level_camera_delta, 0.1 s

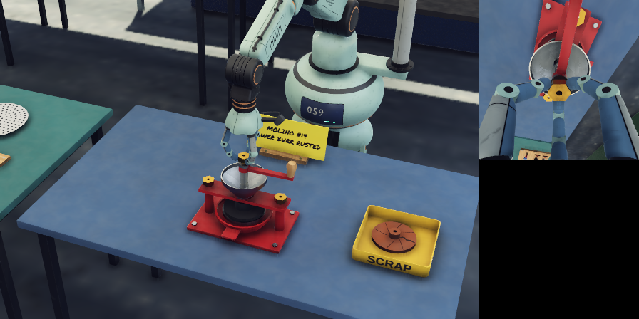R 11 1041 1517, 0 100 1, -56 1 -83, 27, tips 0 -22 145, 19 10 145, -19 10 145. Base. Camera 2047, 0 57 82, 100 0 0

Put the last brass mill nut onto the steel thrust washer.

R500501499499555500485t500510496i487494494m512492493 B500500500
